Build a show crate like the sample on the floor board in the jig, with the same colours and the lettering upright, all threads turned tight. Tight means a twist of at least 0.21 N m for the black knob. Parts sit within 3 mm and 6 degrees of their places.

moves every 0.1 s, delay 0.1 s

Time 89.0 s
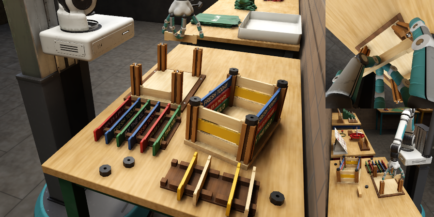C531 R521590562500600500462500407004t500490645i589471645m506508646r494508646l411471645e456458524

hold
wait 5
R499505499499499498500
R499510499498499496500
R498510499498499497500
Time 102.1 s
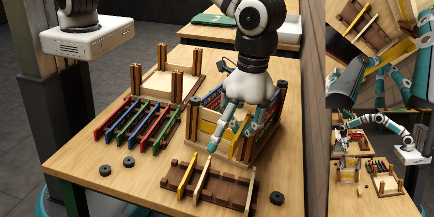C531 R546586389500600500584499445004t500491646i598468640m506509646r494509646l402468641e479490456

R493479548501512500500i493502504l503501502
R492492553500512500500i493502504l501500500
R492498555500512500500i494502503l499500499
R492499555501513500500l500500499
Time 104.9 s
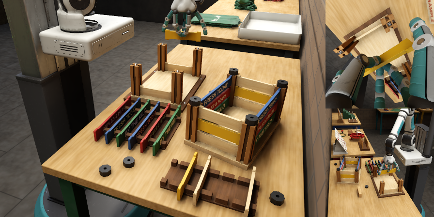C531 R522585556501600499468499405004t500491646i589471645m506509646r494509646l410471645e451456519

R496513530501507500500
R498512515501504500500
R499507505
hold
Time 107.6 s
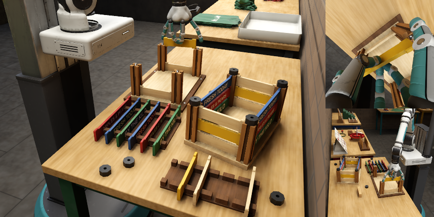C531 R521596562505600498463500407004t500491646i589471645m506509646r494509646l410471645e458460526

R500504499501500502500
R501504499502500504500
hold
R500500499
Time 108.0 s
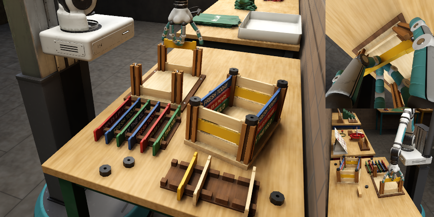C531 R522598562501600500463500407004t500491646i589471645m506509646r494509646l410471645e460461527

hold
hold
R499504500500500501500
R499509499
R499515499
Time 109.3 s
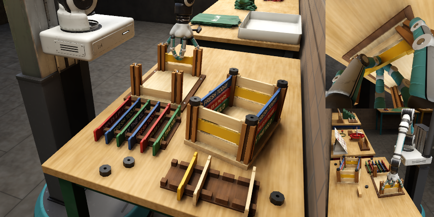C531 R522616562495599486463485408005t500491646i589471645m506509646r494509646l410471645e474471538

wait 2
Rt500511494m495490494r505490494
Rt500499500m500499500r500499500
Rm500501500r500501500
Rm500500499r500500499
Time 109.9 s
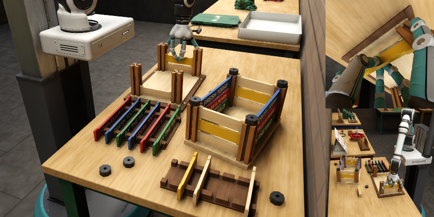C531 R522616562495599486463485408007t500490646i589471645m507510647r493510647l410471645e474471538

Rt500500499m500500499r500500499
Rt500499499m501500499r499500499
Rt500495499i502500499m503503499r497503499l499500499
Rt500492500i512496494m504504499r496504499l488496493
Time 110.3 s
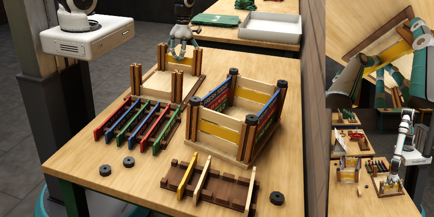C531 R522616562495599486463485408010t500489646i589471645m508512647r493512646l410471645e474471538

Ri516495491m504504500r496504500l487496492
Rt500497502i515495490m502502501r498502501l487496492
Rt500499501i511497492m500500501r500500501l489496492
Ri509497492l491497494
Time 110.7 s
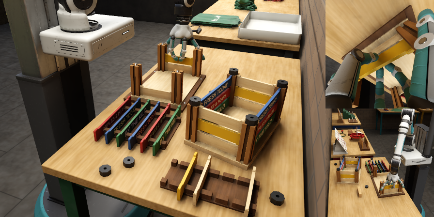C531 R522616562495599486463485408022t500482646i604466637m511516646r489516646l398467637e474471538

Ri507498494l493497494
Rl495498495
hold
R499494499l498499498
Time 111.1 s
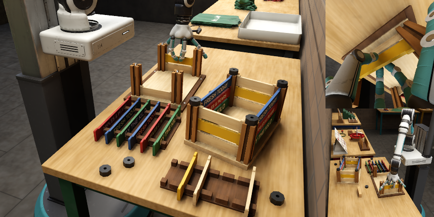C531 R522616562495599486463485408020t500482646i612464630m511515647r490515647l391464633e474471538

R499486499l498499498
R499473499500502500500
R499458500501505500500l496499496
R500451494501508500500
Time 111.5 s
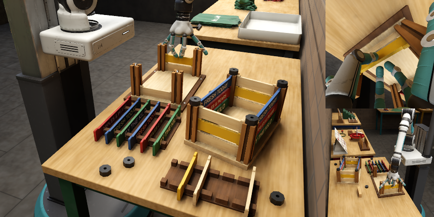C531 R522607562494599486462485409020t500482647i612464630m511515647r490515647l392464633e468466533

R502453483501510500500
R504464470501512500500l498499498
R507477458501512500500
R509487450500512499500
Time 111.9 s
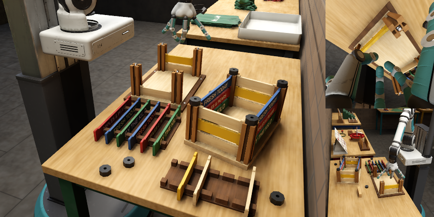C531 R523590553493599490447488416020t500482647i612464630m511515647r490515647l392464633e459459523

R509493447500512499500l496499496
R508496446500512499500
R508497446500512499500
R508499447500512499500
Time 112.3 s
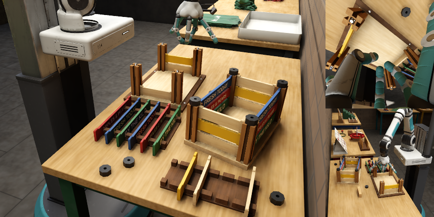C531 R528587530492599492432489427020t500482647i612464630m511515647r490515647l392464633e457458515

R509499447500512499500
R509499447500512499500
R508500447500512499500
R508500447500512499500
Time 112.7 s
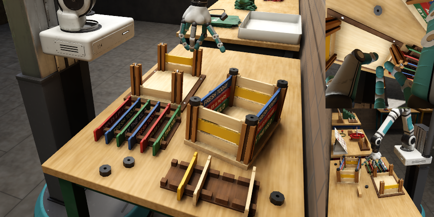C531 R532587506492600495420491441020t500482647i612464630m511515647r490515647l392465633e459458508

R509499447500512499500
R508499447500512499500
R508499446500512499500
R508499446499512498500
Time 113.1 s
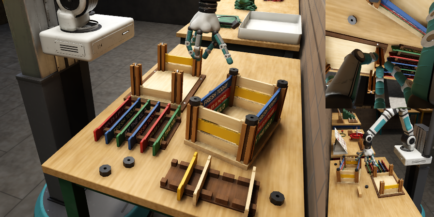C531 R536587483493600498410492457020t500482647i612464630m511515647r490515647l392465633e464460500

R508499447499512498500
R508499448500512499500
R508499447500512499500
R509500447499512499500
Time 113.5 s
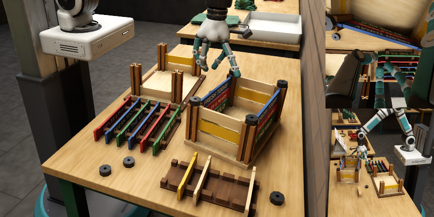C531 R540587460494600499404494474020t500482647i612464630m511515647r490515647l392465633e469464491

R508499447499512499500
R508499447499512498500
R508499447500512498500
R508499448500512499500
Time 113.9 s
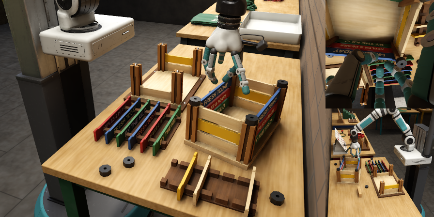C531 R545587437496600500400496492020t500482647i612464630m511515647r490515647l392465633e474471480

R508499447499512499500
R508500447499512498500
R508500448499512498500
R508503448499512499500
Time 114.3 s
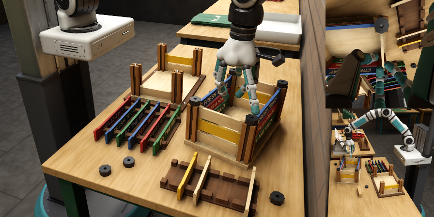C531 R549587413497600501401497511020t500482647i612464630m511515647r490515647l392465633e479481468

R509507449499512499500
R508513451499512498500
R507520453499512498500
R506529458499510499500
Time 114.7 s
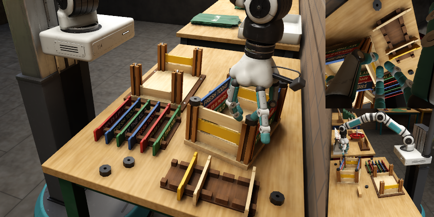C531 R553591391499600501404499529020t500482647i612464630m511515647r490515647l392465633e484498455

R505537466499506499500
R504543476499503499500
R503545485
R502539492
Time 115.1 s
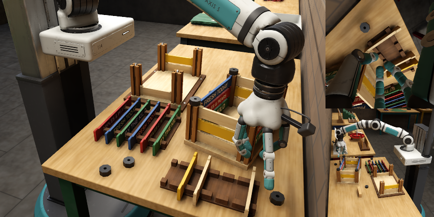C531 R556609377500600501407500537020t500482647i612464630m511515647r490515647l392465633e488519447

R500526497
R499513500
R500504501
hold
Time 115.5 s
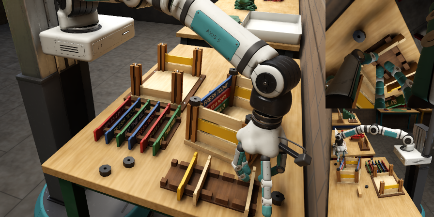C531 R556619375500600500407500537020t500482647i612464630m511515647r490515647l392465633e489525445

hold
hold
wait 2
R498499502
R498499503
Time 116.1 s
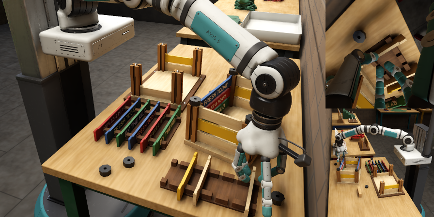C531 R556619376500600500407500537020t500482647i612464630m511515647r490515647l392465633e489524446

R499498502
hold
hold
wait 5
R499507501
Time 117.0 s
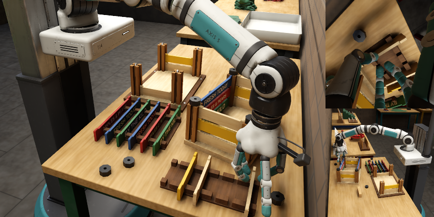C531 R556619376500600500407500537020t500482647i612464630m511515647r490515647l392465633e489524446

R499515501
R499519501
R500518501t500502500m499498500r501498500
R499515501t500505500m497496500r503496500
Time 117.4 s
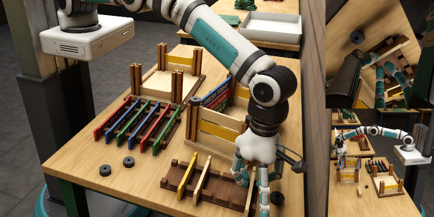C531 R556626376500600500407500537020t500482647i612464630m511515647r490515647l392465633e489529445

R499511501m497496500r503496500
Rt500505500m497495500r503496500
R499501501t500505500m496495500r503495500
Rt500505500m496495500r503495500
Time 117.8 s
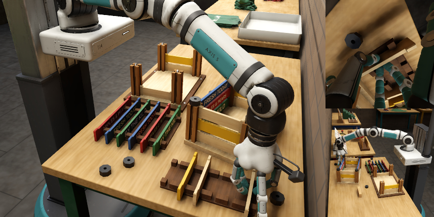C531 R556630376500600500407500537010t500487647i612464630m508510647r492511647l392465633e490531445

Rt500500499m498498499r504495499
R499497501t500506496m496495496r504495496
R499490501t500515490i495501504m491488490r508489490l499500499
R499479500t500523485i494502505m487483486r512484486l502501501
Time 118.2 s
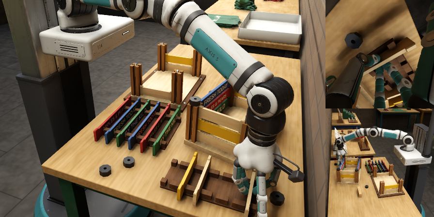C531 R556628376500600500407500537005t500488646i612464630m507508647r494508647l392465634e489530445

R499464501t500523485i494502505m487483486r512484486l504502503
R499452501t500522485i494502505l504501503
R499446502i494502505l503501502
R498446504i494502504
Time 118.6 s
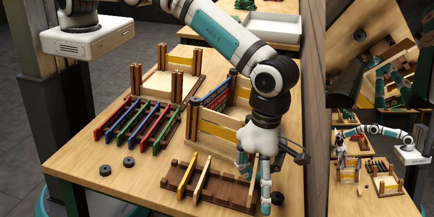C531 R556613376500600500407500537004t500490646i605466636m506508647r494508646l400467640e488518447

R498446509500497500500i494502504
R497448515500494500500i494502504m487483485l498499499
R495454525500491500500i493502504
R493463535500489501500i493502504
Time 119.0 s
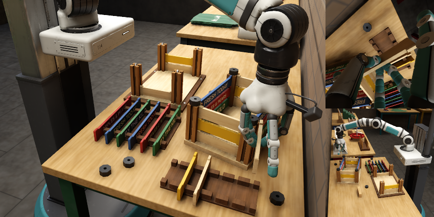C531 R555590381501600500405501531004t500490646i598468640m506508646r494508646l402468642e484500453

R491477544501488501500i494502503m488483486
R490490550501488500500i494502503
R489497553500488500500
R490498553500488500500
